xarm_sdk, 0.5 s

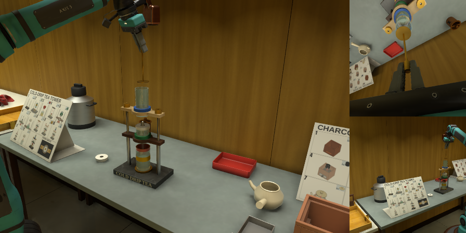R 476 -268 529, 35 -22 -91, 54 84 0, 12. Base. Camera -437 -763 610, 88 35 -32, 37 -93 1
arm.set_servo_cartesian([475.7, -268.3, 529.3, 179.9, 24.3, 147.4])
arm.set_gripper_position(92)
base.move(0.0, 0.0, 0.0)

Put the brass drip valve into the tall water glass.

arm.set_servo_cartesian([473.6, -263.3, 515.3, 179.8, 24.0, 147.9])
arm.set_gripper_position(0)
base.move(0.1, 0.1, 0.0)
